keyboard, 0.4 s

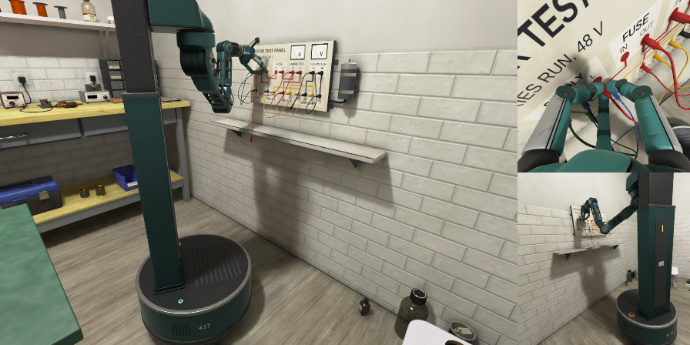R 23 14 1529, 75 60 28, -22 63 -75, 7, tips 0 -9 151, 11 6 152, -12 7 153. Base. Camera 1133, 0 37 93, 100 -1 0

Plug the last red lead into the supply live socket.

> d4 f1 w3 x7
